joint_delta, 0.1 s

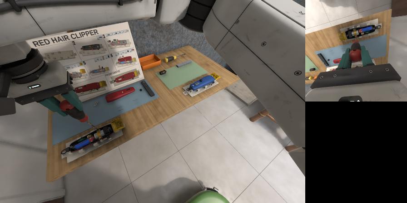R joints 13 101 -85 110 102 -91 99, 752 291 1057, -1 0 -100, 3 100 0, 31. Torso joints 393. Base. Head -28 54. Camera 506 161 1304, 51 -27 -81, -47 -88 0

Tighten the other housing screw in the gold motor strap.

R503518479503512525798490 B500500500
